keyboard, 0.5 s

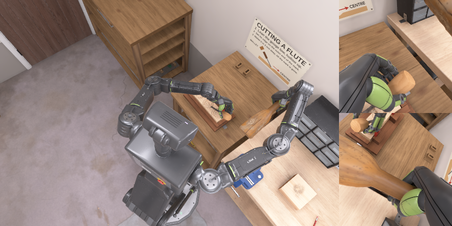R 545 1183 558, 19 92 -34, -53 39 75, 0, tips 14 47 120, 21 44 123, 4 42 121, -12 47 122, -27 47 108. L 294 1296 581, 12 87 -49, -90 -12 -42, 32, tips 15 -21 124, 22 -69 125, 4 -67 125, -12 -63 121, -27 -65 109. Base. Camera 2278, -2 91 42, 100 2 0

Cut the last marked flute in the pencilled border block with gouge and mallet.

R> a34 f40 w55 i6 e11 l2 L> f1 s1 x15
